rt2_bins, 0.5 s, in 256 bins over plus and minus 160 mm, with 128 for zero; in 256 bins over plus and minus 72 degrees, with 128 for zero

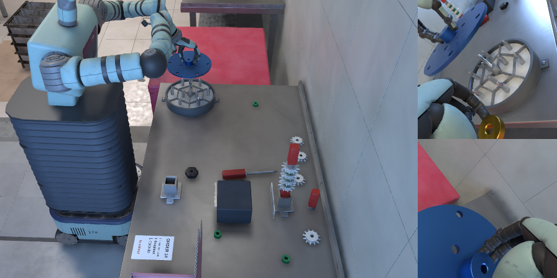R 479 109 202, 0 0 -100, 99 14 0, 28, tips 14 17 104, 19 58 105, 4 57 105. L 382 273 132, 0 0 -100, -64 76 0, 16, tips 13 -17 91, 15 -54 92, 5 -37 53. Base. Camera 619 -1265 1089, -3 72 -69, 100 4 0

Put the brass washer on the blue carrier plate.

0 128 123 110 128 128 128 213 128 128 128 128 128 128 128 128 128 128 128 128 128 128 128 253 128 128 128 128 128 128 128 128 128 128 128 128
